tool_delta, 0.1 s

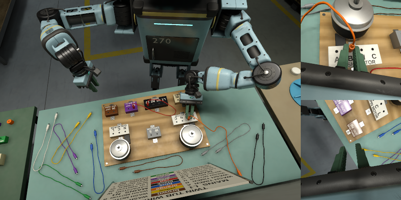R -292 678 445, 15 99 -2, -11 0 -99, 23. L 164 860 364, -8 66 -75, -100 -1 10, 12. Base. Camera 916, -4 88 48, 100 5 0

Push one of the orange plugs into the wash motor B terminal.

R500501500 L498501502500499500488 B500500500
